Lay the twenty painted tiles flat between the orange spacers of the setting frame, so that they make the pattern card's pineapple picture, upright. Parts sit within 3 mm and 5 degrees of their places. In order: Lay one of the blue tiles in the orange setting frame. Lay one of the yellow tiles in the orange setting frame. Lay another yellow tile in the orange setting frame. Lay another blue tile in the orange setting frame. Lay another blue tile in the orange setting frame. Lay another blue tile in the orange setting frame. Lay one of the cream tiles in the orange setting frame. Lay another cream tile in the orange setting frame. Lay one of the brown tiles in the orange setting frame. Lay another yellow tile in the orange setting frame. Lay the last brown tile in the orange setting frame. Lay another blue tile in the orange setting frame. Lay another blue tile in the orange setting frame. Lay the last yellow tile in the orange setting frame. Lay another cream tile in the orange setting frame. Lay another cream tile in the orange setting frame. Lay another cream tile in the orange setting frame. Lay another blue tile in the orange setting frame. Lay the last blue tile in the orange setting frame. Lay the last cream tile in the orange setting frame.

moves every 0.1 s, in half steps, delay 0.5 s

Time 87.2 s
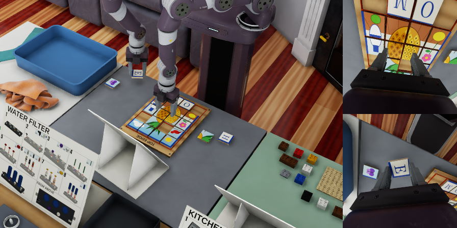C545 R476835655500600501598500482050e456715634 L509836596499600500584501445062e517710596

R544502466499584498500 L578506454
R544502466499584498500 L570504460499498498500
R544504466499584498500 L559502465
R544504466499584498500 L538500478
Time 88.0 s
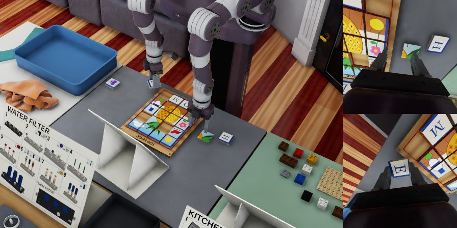C545 R495835640500600500512500401050e489715613 L542838575500600500585500447062e540712569

R510498493499520498500
R503498498499508498500
hold
hold
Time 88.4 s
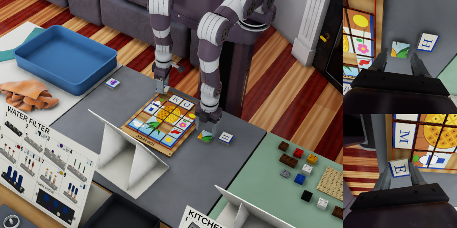C545 R504836632500600500456500410050e503714610 L546838573500600500585500447062e542712567

hold
hold
hold
R500500503 L498498501
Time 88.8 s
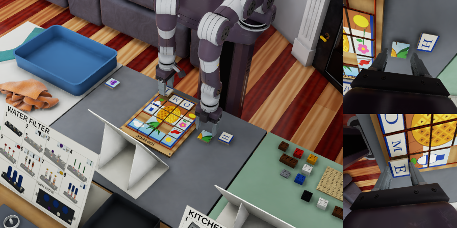C545 R506836631500600500443500418050e505713610 L546838573500600500585500447062e542712567

hold
hold
L500498503
hold
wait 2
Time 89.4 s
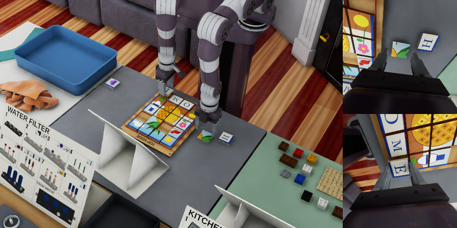C545 R506837631500600500443500418050e505713610 L546838573500600500585500447062e542712567

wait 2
R498510501 L501516502
R497522500 L503532500
R497522500 L504534502
R500516500 L501526502
R501510502 L501514502
L501504502
R500500503
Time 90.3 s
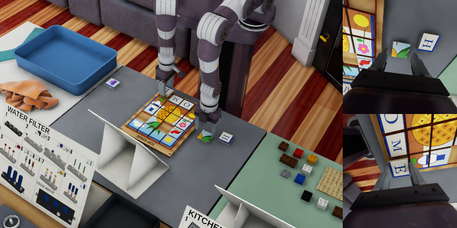C545 R506838631500600500443500418050e504716610 L546840573500600500585500447062e542715567

R500500503500500500510 L498498501497500500484
R500498503500500500507
L501498502500500500500
hold
